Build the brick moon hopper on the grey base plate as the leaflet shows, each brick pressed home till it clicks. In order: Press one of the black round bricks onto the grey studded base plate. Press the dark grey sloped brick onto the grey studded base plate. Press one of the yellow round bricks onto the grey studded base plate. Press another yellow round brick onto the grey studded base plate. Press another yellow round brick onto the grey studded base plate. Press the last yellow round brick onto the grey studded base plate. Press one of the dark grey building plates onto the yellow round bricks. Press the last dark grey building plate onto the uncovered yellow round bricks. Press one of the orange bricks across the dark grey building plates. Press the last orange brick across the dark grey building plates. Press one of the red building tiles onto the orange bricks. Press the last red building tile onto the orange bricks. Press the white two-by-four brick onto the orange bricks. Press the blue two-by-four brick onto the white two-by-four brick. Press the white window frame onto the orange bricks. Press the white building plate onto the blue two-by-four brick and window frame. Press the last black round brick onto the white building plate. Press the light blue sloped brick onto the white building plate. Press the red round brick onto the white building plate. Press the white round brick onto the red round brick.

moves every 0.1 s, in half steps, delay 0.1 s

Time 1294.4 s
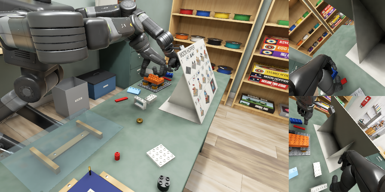C529 R515570413501600499598500518024t517519606i516574608m506543574r490540566l478539559e458520333 L551589490500600500429500430008t517470606i518436608m506456574r490459565l478461560e475513520

L489454502500536500500
L487468504500550500500t500498500i500505500
L485484505500560500500t500498500i500505500
L485496505500566500500t500497500i500505500
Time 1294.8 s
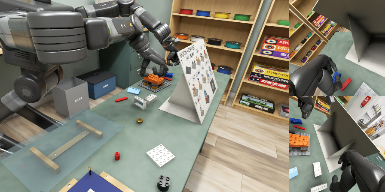C529 R515570413501600499598499518024t517519606i516574608m506543574r490540566l478539559e458520333 L549581491500600500412500452004t517467606i518441608m506456574r490459565l478461560e471508528

L485500505500568500500t501497500i501505500e472516560
L483500505500568500500t501497500i501505500e473514552
L483500505500568500500t500497500e475516546
L483502505500568500500t500497500i500503499
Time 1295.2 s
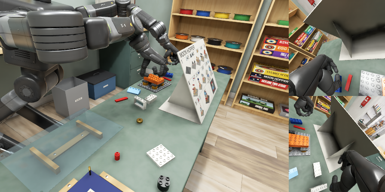C529 R515570413501600499598499518024t517519606i516574608m506543574r490540566l478539559e457520333 L547581492500600500400500497000t518464606i519447608m506456574r490459565l478461560e464508540

L485502505500566500500t500497500
L485502505498560500500t500496500i500501500
L485514503500548500500t500496500
L490528500500534498500t500500499
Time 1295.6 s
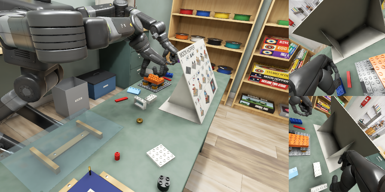C529 R515570413501600499598500518024t517519606i516574608m506543574r490540566l478539559e457520333 L544581494500600500408500539000t518461607i519448608m506456574r490459565l478461560e460512548

L492548498500518500500t500498498i500503498m500500499r500500499l501500498
L495558497500506500500m500500497r500500497l501500497e511536494
L495550497t501496498i501504497e512530492
L495532497t500498499i500503499m500500497r500500497l500500498e510518492
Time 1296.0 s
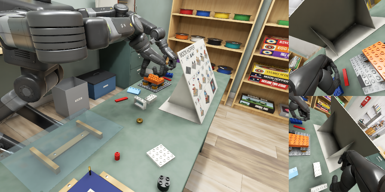C529 R515570413501600499598500518024t517519606i516574608m506543574r490540566l478539559e457520333 L544591494500600500413500550000t517460606i519449608m506456572r490459563l479461558e460518549

Lm500500497l500499498e507518495
Lt500498499r500499498
hold
hold
